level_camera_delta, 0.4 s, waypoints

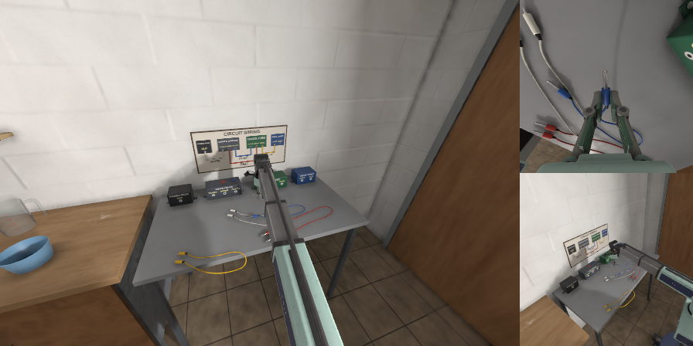R 4 606 816, -1 100 1, 47 0 88, 12. Base. Camera 1519, 0 49 87, 100 0 0

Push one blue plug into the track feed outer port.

R522506539501558501488 B500500500
